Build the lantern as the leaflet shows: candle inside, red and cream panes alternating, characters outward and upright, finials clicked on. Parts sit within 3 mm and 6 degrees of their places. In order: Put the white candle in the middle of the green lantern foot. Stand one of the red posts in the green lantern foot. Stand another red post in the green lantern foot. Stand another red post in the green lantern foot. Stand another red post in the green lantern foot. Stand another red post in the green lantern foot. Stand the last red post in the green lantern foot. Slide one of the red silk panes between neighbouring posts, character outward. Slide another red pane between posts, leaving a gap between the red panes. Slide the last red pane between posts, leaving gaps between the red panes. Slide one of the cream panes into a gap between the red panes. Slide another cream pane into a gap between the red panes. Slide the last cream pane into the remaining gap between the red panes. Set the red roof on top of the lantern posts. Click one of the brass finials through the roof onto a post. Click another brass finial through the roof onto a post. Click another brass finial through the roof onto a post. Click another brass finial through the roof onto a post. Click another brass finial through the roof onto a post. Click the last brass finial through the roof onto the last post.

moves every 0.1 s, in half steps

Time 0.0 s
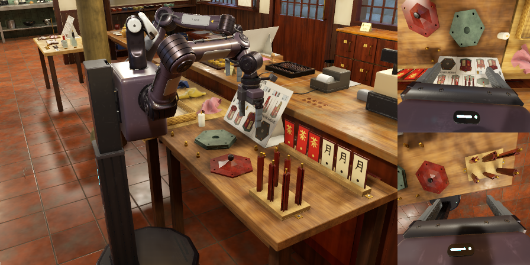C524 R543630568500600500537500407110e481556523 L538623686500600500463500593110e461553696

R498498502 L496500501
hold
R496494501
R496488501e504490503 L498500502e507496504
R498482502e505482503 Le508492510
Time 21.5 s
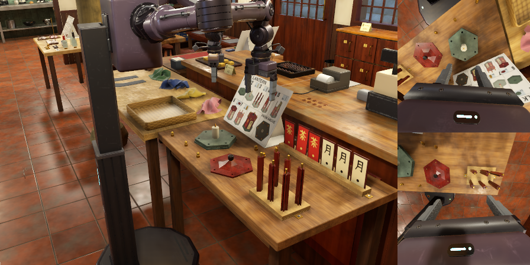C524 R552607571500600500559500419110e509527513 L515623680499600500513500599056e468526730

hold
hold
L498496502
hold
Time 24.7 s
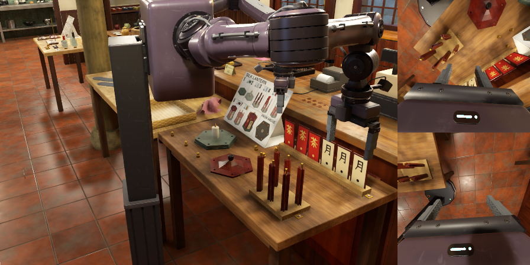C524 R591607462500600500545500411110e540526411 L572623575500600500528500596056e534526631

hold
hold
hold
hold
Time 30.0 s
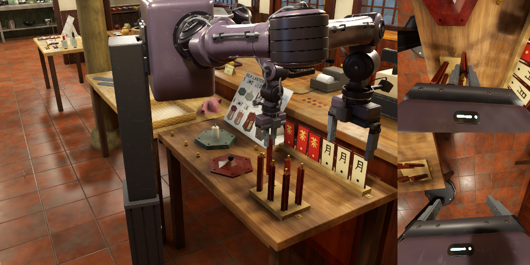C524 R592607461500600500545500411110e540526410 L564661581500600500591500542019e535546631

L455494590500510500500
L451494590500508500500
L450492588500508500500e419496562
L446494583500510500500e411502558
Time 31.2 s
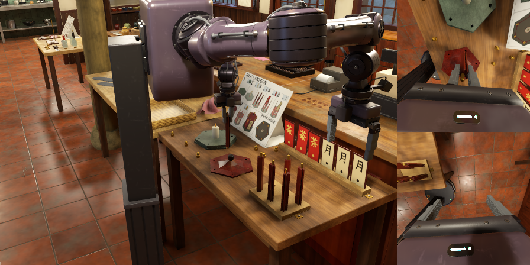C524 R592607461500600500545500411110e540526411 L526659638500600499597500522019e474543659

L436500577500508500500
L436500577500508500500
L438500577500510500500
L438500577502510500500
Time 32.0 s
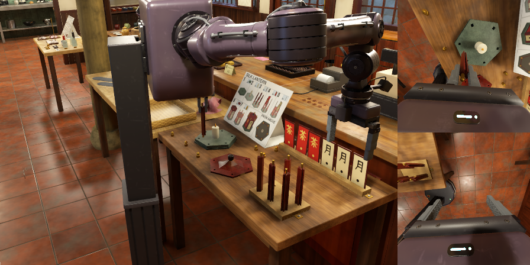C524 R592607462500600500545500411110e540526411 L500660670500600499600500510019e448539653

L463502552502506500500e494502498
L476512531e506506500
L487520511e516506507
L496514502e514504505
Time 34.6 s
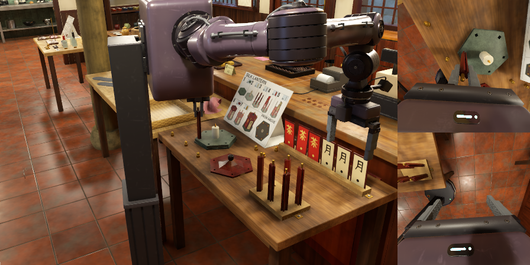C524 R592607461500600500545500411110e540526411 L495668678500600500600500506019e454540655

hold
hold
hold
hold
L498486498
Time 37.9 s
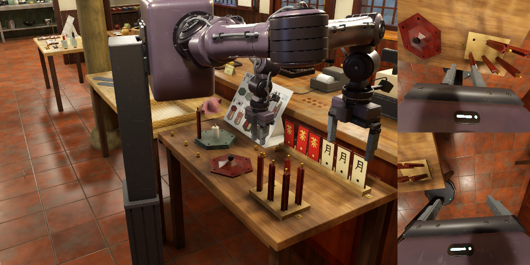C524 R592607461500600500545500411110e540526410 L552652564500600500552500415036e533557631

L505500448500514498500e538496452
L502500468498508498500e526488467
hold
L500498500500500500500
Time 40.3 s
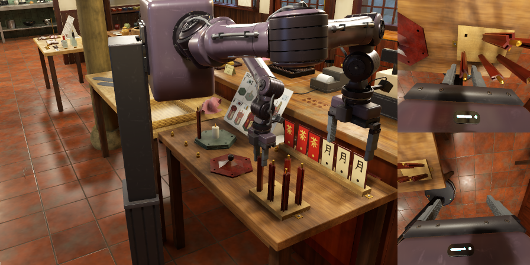C524 R592607461500600500545500411110e540526411 L553669557500600500546500411036e537565621

hold
L498500502
hold
hold
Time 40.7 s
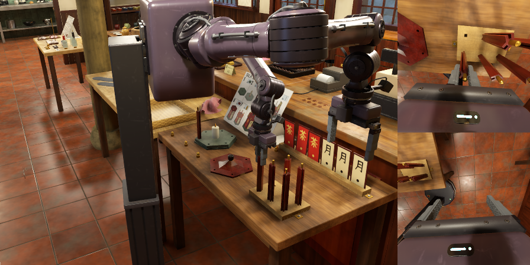C524 R592607461500600500545500411110e540526411 L553669557500600500546500411019e537565621

L498498502
L498486502
L498474502
L498472502
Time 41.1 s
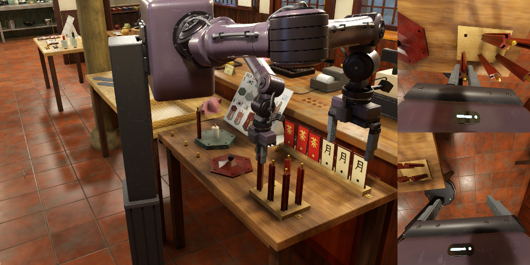C524 R592607461500600500545500411110e540526411 L553666557500600500546500411019e537563622

L498476502
L498484502
hold
hold
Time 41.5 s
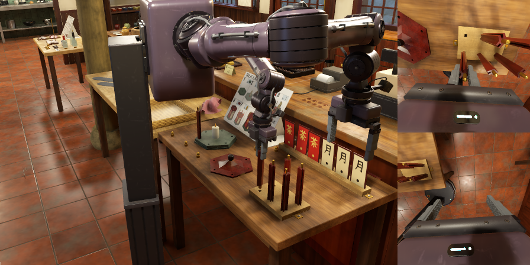C524 R592607461500600500545500411110e540526411 L553663557500600500546500411019e537562622

hold
L487496521498506500500
L478490547498512500500
L471484569500516498500e467470556
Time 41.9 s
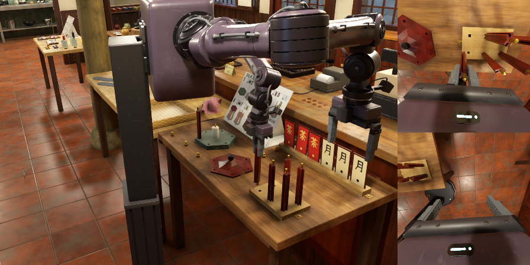C524 R592607461500600500545500411110e540526411 L550661564500600499541499409019e534560627

L466482582500520500500e457464564
L466482588500522500500e443468569
L465482594500522500500e431466569
L465480594500522500500e425462562
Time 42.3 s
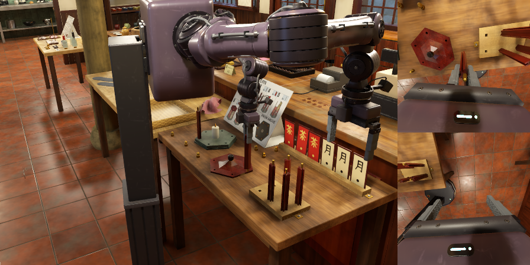C524 R592607461500600500545500411110e540526410 L543657584500600499525499403019e521552643

L465480594500524500500
L465480594500524500500
L465482596500522500500
L465486596500522500500
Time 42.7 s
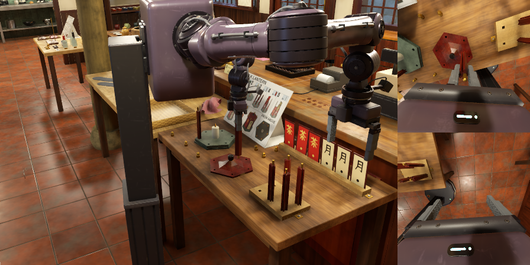C524 R592607461500600500545500411110e540526410 L536653605500600499507499400019e499545655

L463492594500524500500
L463498594502526500500
L463502594502524500500
L459508594500524500500
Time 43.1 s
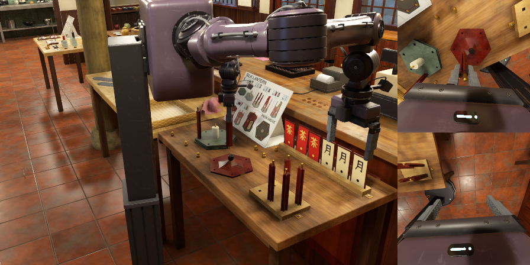C524 R592607461500600500545500411110e540526411 L528653626500600499488499401019e476543659

L457512592500524500500
L455514592500524500500
L452514588502524500500
L448514584502524498500
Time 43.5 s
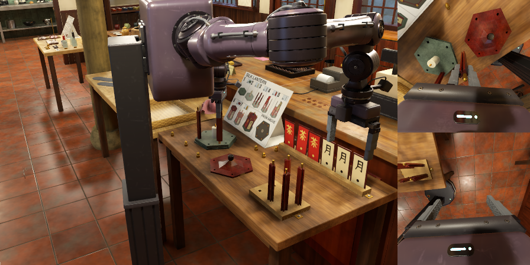C524 R592607461500600500545500411110e540526411 L518656647500600499470499405019e460542657

L446516579500522500500
L451514566500520500500
L457512550502516500500
L472518531502510500500
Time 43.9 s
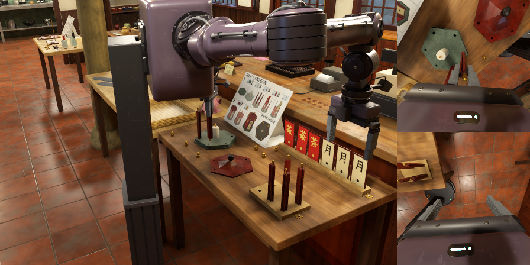C524 R592607462500600500545500411110e540526411 L507660661500600499458500409019e452540655

L485524513
L494514502500502500500
L498504498
hold
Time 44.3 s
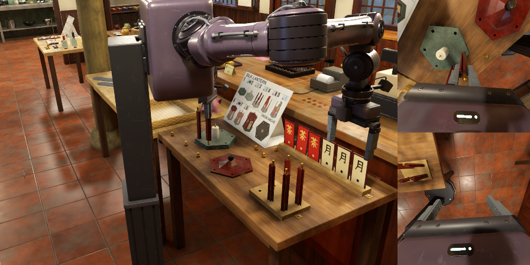C524 R592607462500600500545500411110e540526411 L507663662500600499456499410019e454540655

hold
hold
hold
hold
L500498496
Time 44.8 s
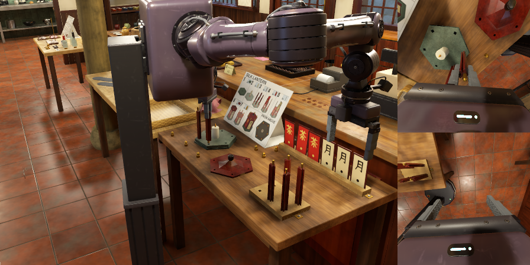C524 R592607462500600500545500411110e540526411 L507663662500600499456499410019e454540655

hold
hold
hold
L496502498
L496506498
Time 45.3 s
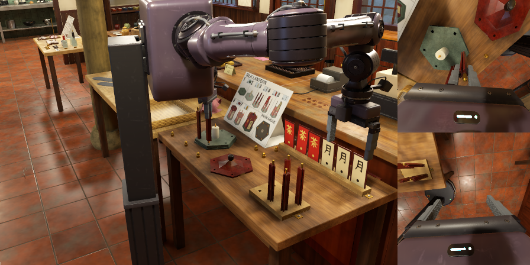C524 R592607461500600500545500411110e540526411 L507663661500600499456499410019e454540655

L498508500
L500508500
L498508498
L498510498
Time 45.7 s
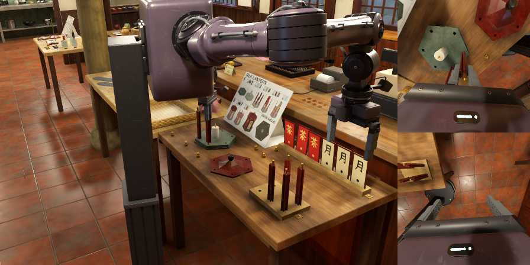C524 R592607462500600500545500411110e540526411 L507666661500600499456499410019e456541656

L498512498
L498512498
hold
L498500500
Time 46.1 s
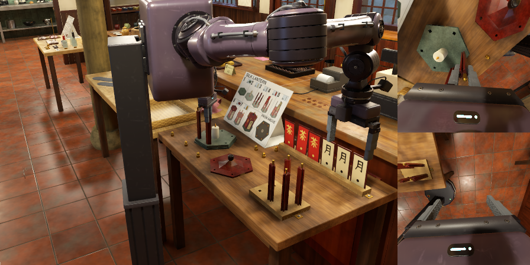C524 R592607461500600500545500411110e540526411 L507668661500600500456500410019e458541656

hold
hold
L498502500500500500517
hold
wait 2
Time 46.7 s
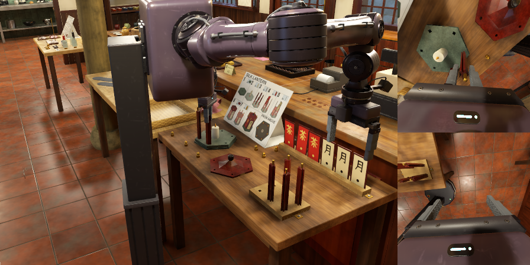C524 R592607461500600500545500411110e540526411 L506668661500600499456499410033e458541656

L498500500
hold
L498494498
L498474498
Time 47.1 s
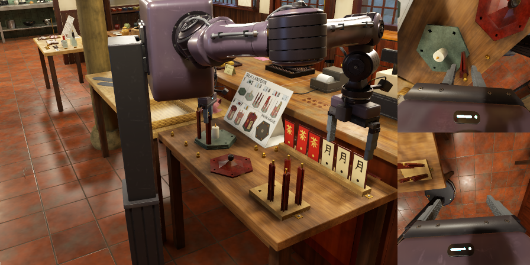C524 R592607462500600500545500411110e540526411 L506667661500600499456499410036e458541656

L498452498
L498436496
L502430492500498500500
L513438477500494500500
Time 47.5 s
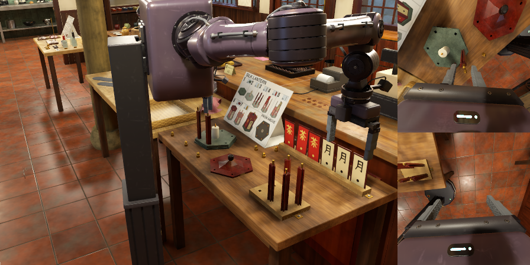C524 R592607462500600500545500411110e540526411 L507655661500600500457500410036e449539653

L524452459500490500500
L537470440500486500500
L546488422498482500500
L552498416500480500500
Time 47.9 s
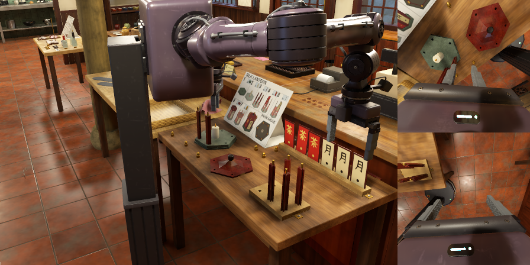C524 R592607461500600500545500411110e541526411 L516648646501600499469499405036e451539654

L550502414500480502500
L550502412500480500500
L550502412500480500500
L550502414500480500500
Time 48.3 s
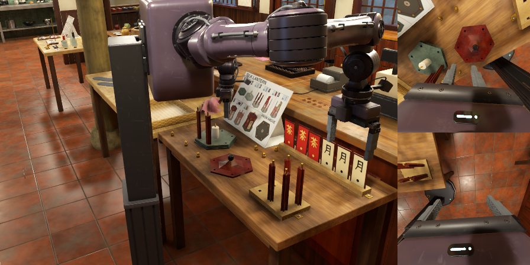C524 R592607461500600500545500411110e540526411 L528649626500600500483500401036e469542658

L552502414500478500500e608514501
L552502414500478500500e610510495
L552502416500480500500e611514483
L550504414500478500500e605520477
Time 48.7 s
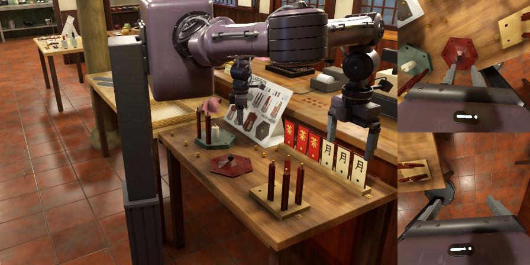C524 R592607461500600500545500411110e540526411 L541650608500600500500500400036e493546657

L550502414498478500500e602522465
L550502414500480500500e602518457
L550502414500480498500e597518449
L550504414500478498500
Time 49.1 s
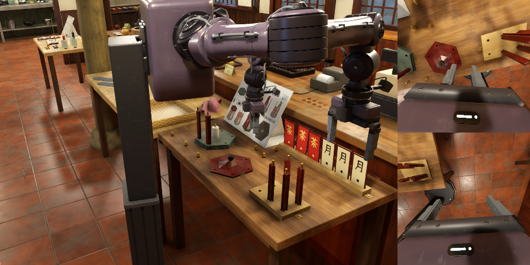C524 R592607461500600500545500411110e540526411 L552651588500600500516500401036e515550648

L550502416500478500500
L550502416500480500500
L550502416500480500500
L550502416498480500500
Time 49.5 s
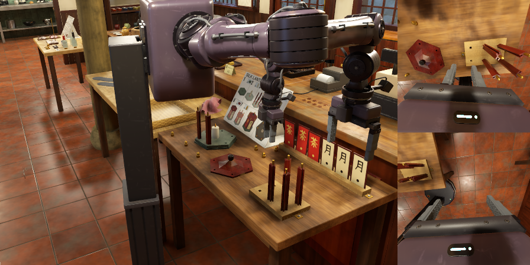C524 R592607461500600500545500411110e540527410 L564651569499600500532500405036e532555632

L550502418498480498500
L546502424500482498500e550502422
L537502436500484500500e546484426
L530500451500486500500e531488443
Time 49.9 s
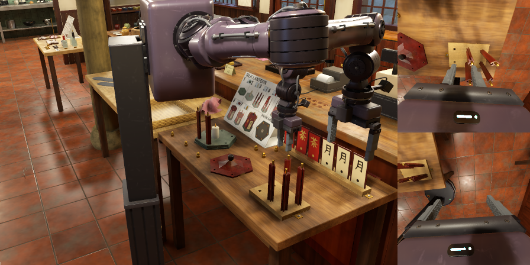C524 R592607461500600500545500411110e540526410 L575652553500600500545500410036e543555616

L522500467500492498500
L509498484500496498500
L500498498
hold
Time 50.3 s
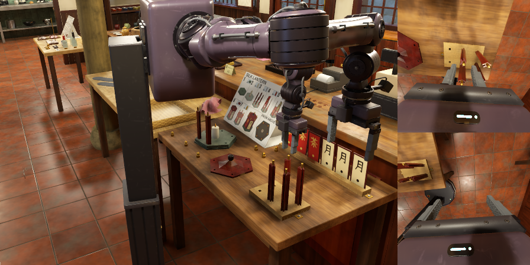C524 R592607461500600500545500411110e540526411 L577652549500600500547500412036e546555610

hold
hold
hold
hold
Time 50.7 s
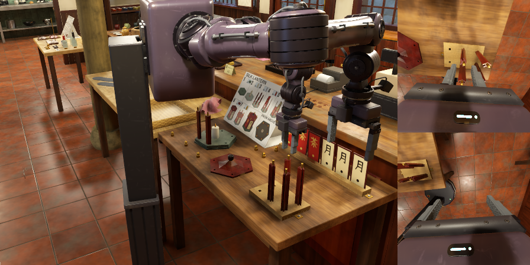C524 R592607461500600500545500411110e540526410 L577652549500600500547500412036e546556610

L496500504
hold
hold
hold
hold
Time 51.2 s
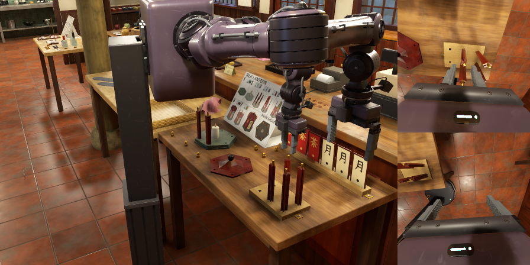C524 R592607461500600500545500411110e540526410 L577652550500600500547500412036e545556611

L498518502
L498540502500502500500
L498552502
L500554502
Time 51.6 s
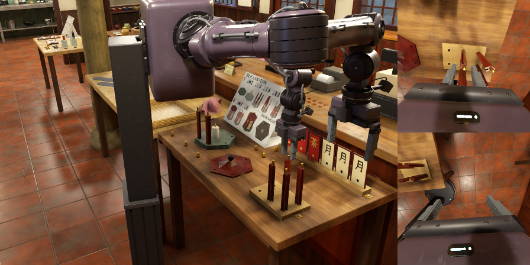C524 R592607461500600500545500411110e540526410 L577660550500600500547500411036e545559609

L498548502
L496538502
L496520502
hold
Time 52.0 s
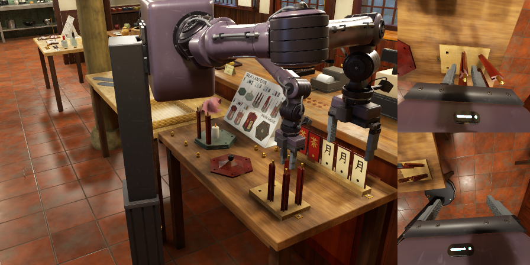C524 R592607461500600500545500411110e540526411 L577669550500600500547500411036e544564606

hold
L498498502498500500473
hold
hold
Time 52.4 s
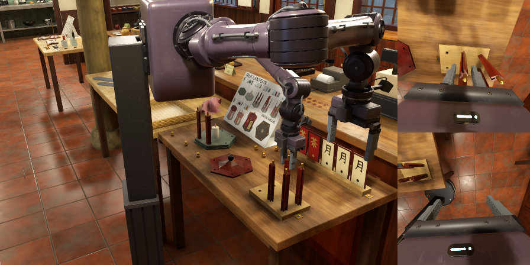C524 R592607461500600500545500411110e540526410 L577669550500600499546499411036e544564607

hold
hold
hold
L498496500
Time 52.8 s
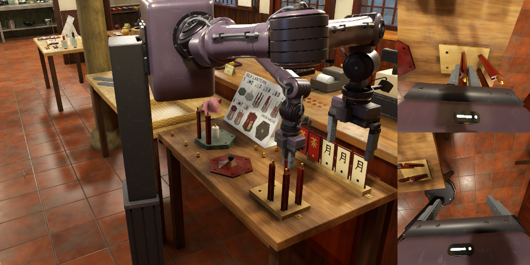C524 R592607461500600500545500411110e540526411 L577669550500600499546499411019e544564607

L498486500
L498474502
L498472502
L496476502
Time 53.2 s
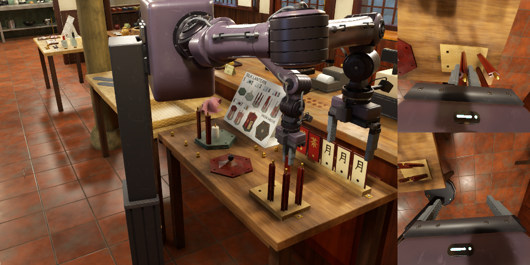C524 R592607461500600500545500411110e540526410 L577664550500600499546499411019e545562608

L496484502
hold
hold
hold
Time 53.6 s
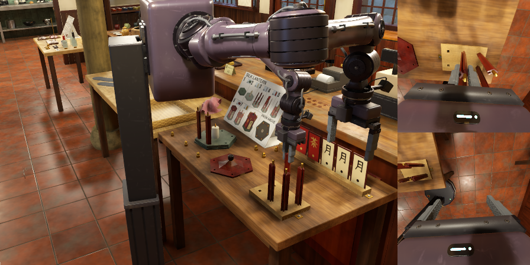C524 R592607461500600500545500411110e540526410 L577663550500600499547499411019e545561609

L491496522500492500500
L482494545500482500500
L475492567500472500500
L470492579500468500500
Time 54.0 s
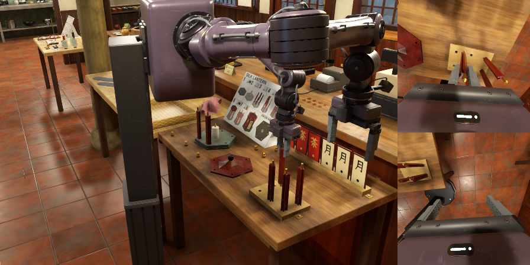C524 R592607461500600500545500411110e540526411 L573661560500600499560499420019e541561617

L468494585500466500500e463490566
L468496587500464500500e457488566
L470496587500464500500
L468496586500462500500
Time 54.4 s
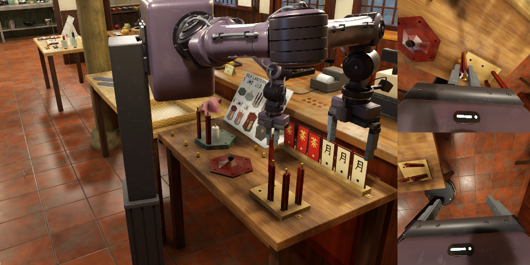C524 R592607461500600500545500411110e540526410 L566661580500600499580499440019e530558633

L468498587500462500500
L468498589500464500500
L468498589500464502500
L468498587500464502500
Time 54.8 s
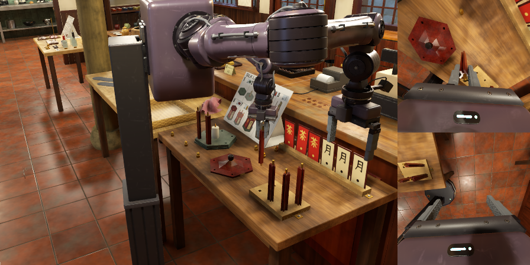C524 R592607461500600500545500411110e540527410 L560660599500600499594500465019e516556646

L468500587500464500500e440482537
L468500587500462500500
L468498587500462500500
L466498586500464500500
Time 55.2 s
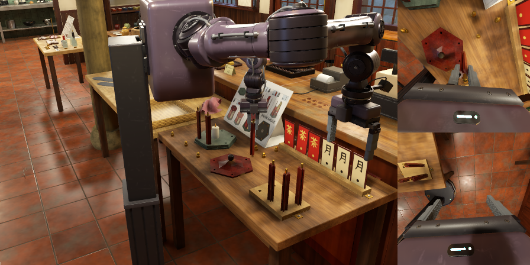C524 R592607461500600500545500411110e540527410 L554660616500600499600500490019e501553654

L468498587500464500500
L468498587502464500500
L468498587502464500500
L470498585500464500500
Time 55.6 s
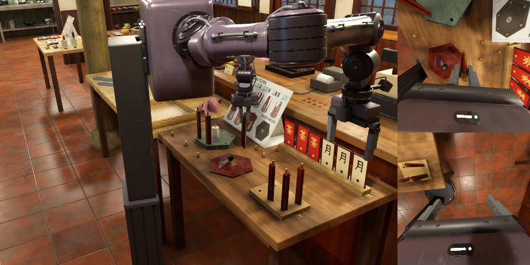C524 R592607461500600500545500411110e540527411 L546660638500600500598500522019e488550657

L470498587500462500500
L468498587500462500500
L468498585500464500500
L468496587500464500500
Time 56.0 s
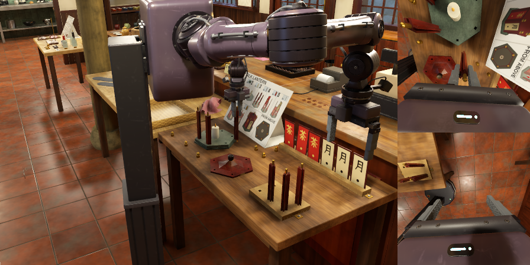C524 R592607461500600500545500411110e540527411 L540660655500600499589500546019e479547658

L468496587502462500500
L468498585502464500500
L468498585500464500500
L470496585500462500500
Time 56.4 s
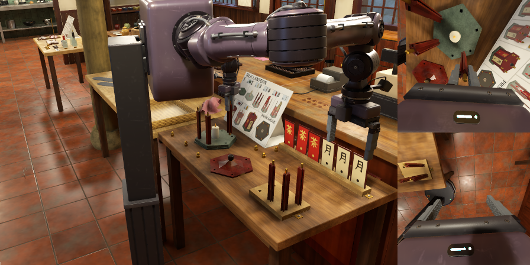C524 R592607462500600500545500411110e540527411 L532660677500600499569500572019e475546658

L468498585502464500500e506500500
L468498581502466500500e514498501
L474496573502468498500
L479500557500474500500
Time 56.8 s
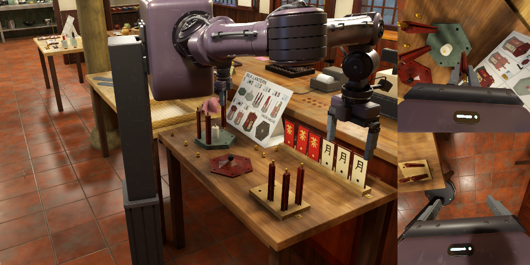C524 R592607462500600500545500411110e540526411 L526660695501600500548500587019e476546658

L484512535500484500500
L491520516502492500500
L496514504
hold
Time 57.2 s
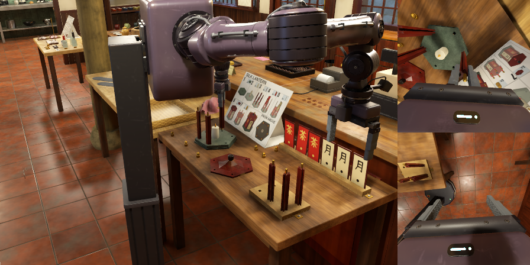C524 R592607462500600500545500411110e540526411 L525663699500600500543500590019e479548658

hold
hold
hold
L500496496
L500496494
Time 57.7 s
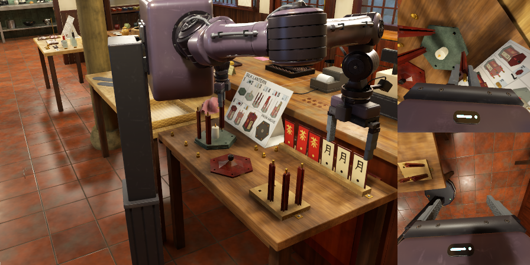C524 R592607462500600500545500411110e540526411 L525663699500600500544500590019e479548658

hold
L498498496498500500500
hold
hold
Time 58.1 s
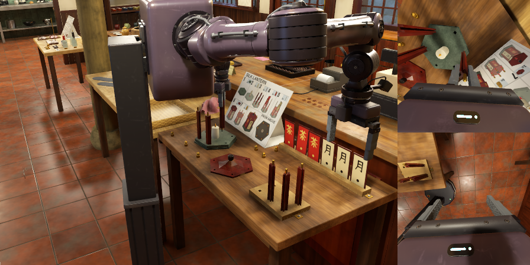C524 R592607462500600500545500411110e540526411 L525663698500600499544501590019e480548658

L496502500
L494506500
L496508500
L498508498
